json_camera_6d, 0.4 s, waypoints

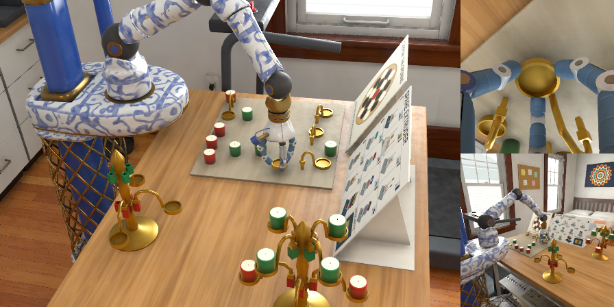R 144 24 1691, 6 82 56, -17 -55 82, 40, tips 0 -27 146, 24 14 146, -25 15 146. Base. Camera 1050, -6 -81 -58
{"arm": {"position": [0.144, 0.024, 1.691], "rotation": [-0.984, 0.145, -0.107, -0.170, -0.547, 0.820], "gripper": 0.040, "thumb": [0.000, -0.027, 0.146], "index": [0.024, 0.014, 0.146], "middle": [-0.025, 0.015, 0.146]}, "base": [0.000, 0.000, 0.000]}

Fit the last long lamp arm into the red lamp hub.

{"arm": {"position": [0.098, -0.013, 1.655], "rotation": [-0.995, 0.100, -0.032, -0.083, -0.574, 0.815], "gripper": 0.026, "thumb": [0.000, -0.009, 0.139], "index": [0.003, 0.002, 0.135], "middle": [-0.004, 0.001, 0.135]}, "base": [0.000, 0.000, 0.000]}
